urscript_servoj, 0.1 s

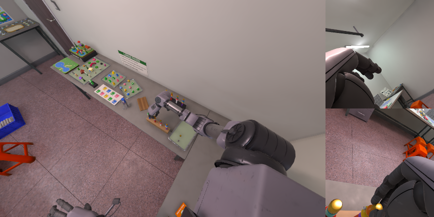R joints 11 24 82 56 -78 -67, 471 -347 163, -1 -1 -100, 48 88 -2, 8, tips 14 35 124, 21 57 126, 5 59 125, -12 42 57, -27 39 52. L joints -26 8 136 136 32 -134, 443 257 383, 75 26 -61, -59 -17 -79, 96, tips 15 12 123, 26 -105 124, 5 -106 125, -16 -106 122, -40 -102 103. Torso joints 666. Base. Camera 197 -56 983, 28 -42 -87, -83 -55 0
servoj([0.1885, 0.4133, 1.4230, 0.9839, -1.3644, -1.1711]) # right
rq_move(235) # right
set_thumb([0.014, 0.035, 0.124]) # right
set_index([0.021, 0.057, 0.126]) # right
set_middle([0.005, 0.059, 0.125]) # right
set_ring([-0.012, 0.042, 0.057]) # right
set_little([-0.027, 0.039, 0.052]) # right
servoj([-0.4478, 0.1477, 2.3763, 2.3751, 0.5512, -2.3373]) # left
rq_move(0) # left
set_thumb([0.015, 0.012, 0.123]) # left
set_index([0.026, -0.105, 0.124]) # left
set_middle([0.005, -0.106, 0.125]) # left
set_ring([-0.016, -0.106, 0.122]) # left
set_little([-0.040, -0.102, 0.103]) # left
set_torso([0.666])
set_base([0.000, 0.000, 0.0000])

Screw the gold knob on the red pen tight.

servoj([0.0261, 0.3779, 1.6038, 0.7496, -1.0884, -0.6398]) # right
rq_move(255) # right
set_thumb([0.017, 0.050, 0.120]) # right
set_index([0.020, 0.048, 0.123]) # right
set_middle([0.005, 0.052, 0.122]) # right
set_ring([-0.012, 0.042, 0.056]) # right
servoj([-0.4480, 0.1465, 2.3763, 2.3719, 0.5507, -2.3362]) # left
set_base([0.000, 0.000, -0.0001])
